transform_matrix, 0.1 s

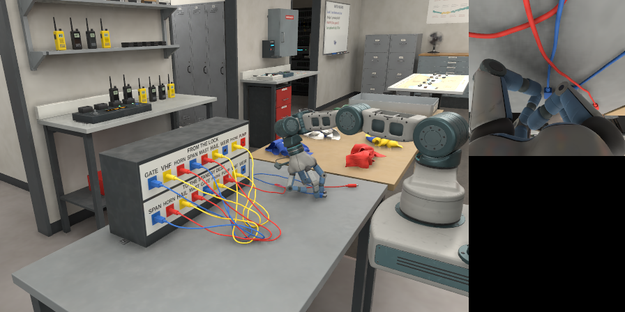R 458 -223 12, -42 -2 -91, -61 -74 30, 34, tips 0 -25 127, -23 0 98, 0 29 158, -29 0 157. Base. Camera -8 963 571, 54 -78 -31, -83 -56 -2
matrix: 0.674 -0.606 -0.423 0.458 -0.675 -0.738 -0.018 -0.223 -0.301 0.297 -0.906 0.012; gripper: 0.034; thumb: 0.000 -0.025 0.127; index: -0.023 0.000 0.098; middle: 0.000 0.029 0.158; ring: -0.029 0.000 0.157
base: 0.000 0.000 0.000

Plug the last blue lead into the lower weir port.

matrix: 0.674 -0.606 -0.422 0.458 -0.675 -0.738 -0.018 -0.223 -0.301 0.297 -0.906 0.011; middle: 0.000 0.029 0.157
